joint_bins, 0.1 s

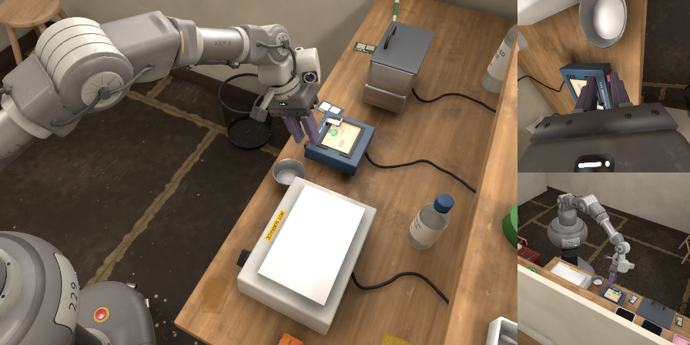R joints -15 60 10 58 -39 57 -5, 711 147 57, 31 -31 -90, -63 64 -44, 28. Torso joints 45. Camera 450 -373 715, 16 56 -81, 96 -30 -1

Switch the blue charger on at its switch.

128 130 128 128 128 127 128 76 128
